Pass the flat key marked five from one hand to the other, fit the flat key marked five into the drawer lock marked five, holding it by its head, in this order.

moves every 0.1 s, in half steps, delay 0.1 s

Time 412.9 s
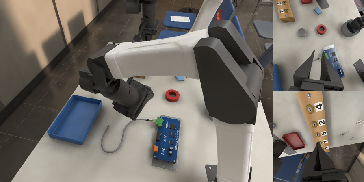C544 R512615441502597522402497521001 L513605359539580546576500435024

R500514500500498500500
hold
hold
hold
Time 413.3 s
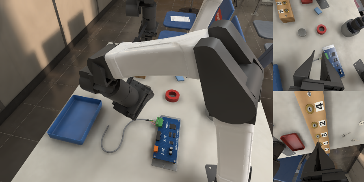C544 R512617441502597522402497520001 L513605359539580546576500435024

hold
R501502498
R501504496
R501504496
R501506496
R501508498
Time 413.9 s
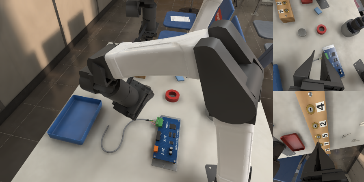C544 R512618440502597522402498520001 L513605359539580546576500435024

R498510499
R498512499
hold
hold
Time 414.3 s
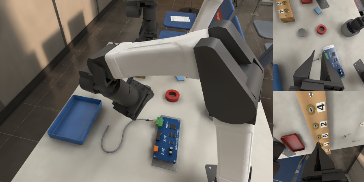C544 R513619440502597522402497519001 L513605359539580546576500435024

R496506501
R495500503
R495496503
R493496502
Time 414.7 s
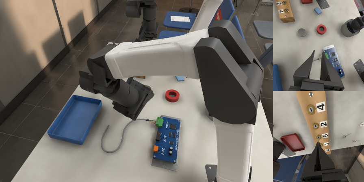C544 R512618441502597522402498520001 L513605359539580546576500435024

R495500503
R498506501
R499510502
R499510502
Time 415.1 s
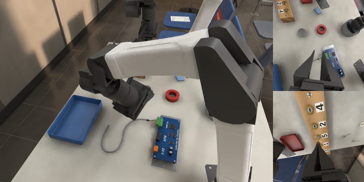C544 R512619441502597522402498520001 L513605359539580546576500435024

hold
R498504499
hold
hold
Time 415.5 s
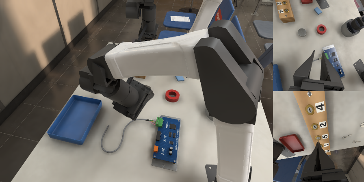C544 R512620441502597522402498520001 L513605359539580546576500435024

R498506501
R500512500
R498520499
R499526502
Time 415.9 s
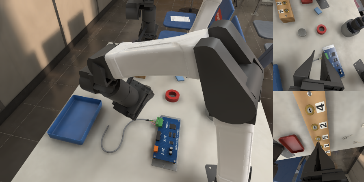C544 R512622441502597522402498520001 L513605359539580546576500435024

R499524502
R498520501
R498512501
hold
hold
R498510501500500500514
R498508501
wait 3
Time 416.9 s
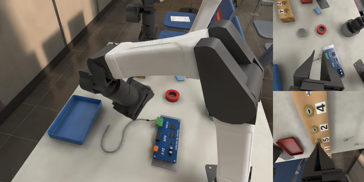C544 R512624441502597522402498520001 L513605359539580546576500435024

hold
hold
hold
R498502499500500500509
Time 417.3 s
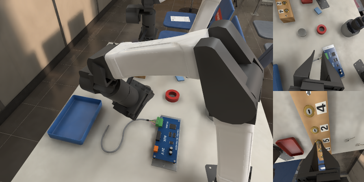C544 R512625441502597522402498520015 L513605359539580546576500435024

R498500499
R498496501
R499488502
R502474501499500502507
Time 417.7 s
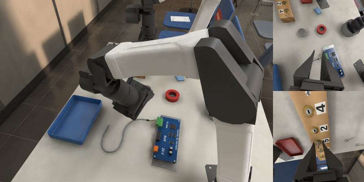C544 R512624441502597522402498520024 L513605359539580546576500435024

R504456499501500504500
R511436499502498515514
R523420498502500530500
R532420498502500538500
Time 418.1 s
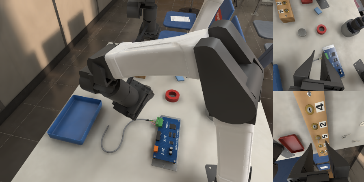C544 R513615441496597523402491520045 L513605359539580546576500435024

R532432498501500535500
R523454500502498525500
R513478499
R507494498499498504500
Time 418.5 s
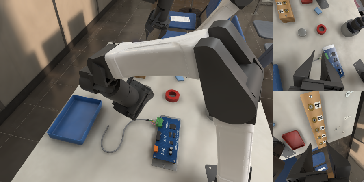C544 R517604441476594525406471520045 L513605359539580546576500435024

hold
hold
hold
hold
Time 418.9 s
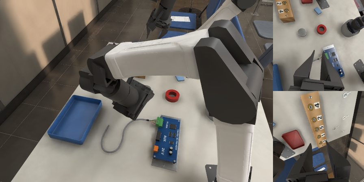C544 R518603441475594524407470520045 L513605359539580546576500435024

hold
hold
hold
hold
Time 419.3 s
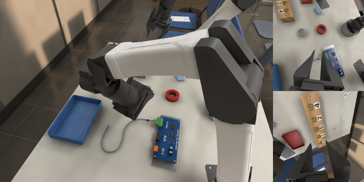C544 R518603441475594524407470520045 L513605359539580546576500435024

hold
hold
hold
hold
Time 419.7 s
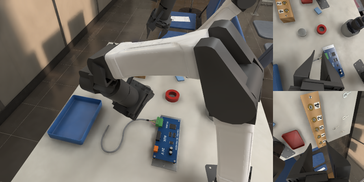C544 R518603441475594524407470520045 L513605359539580546576500435024

done
